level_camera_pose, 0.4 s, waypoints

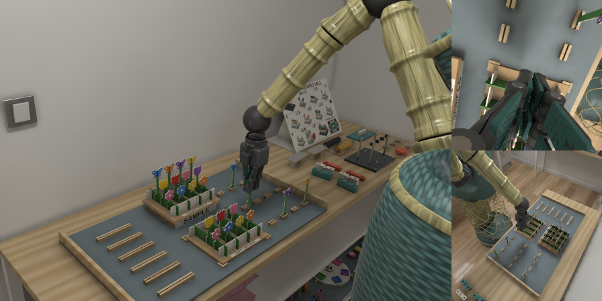R 119 676 1194, 0 100 1, 71 0 -71, 2. Base. Camera 833, 2 42 91, 100 -5 0
R530669549500600501571500429002 B500500500

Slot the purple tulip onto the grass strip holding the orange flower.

R525672540500600501571500429000
